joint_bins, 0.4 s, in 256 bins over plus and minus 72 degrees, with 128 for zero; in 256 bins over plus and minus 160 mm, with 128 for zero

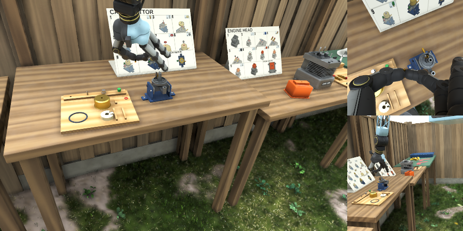R joints 25 64 2 99 13 -10 73, 766 -305 170, 41 -19 -89, -36 -93 3, 0, tips 0 -13 158, 30 110 169, 0 8 160, -30 106 171. Torso joints 903. Camera -36 -156 503, 76 -30 -58, -31 -95 9

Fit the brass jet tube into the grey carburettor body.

138 136 135 138 116 75 137 0 128 128 128 128 128 128 128 128 128 128 128 128 128
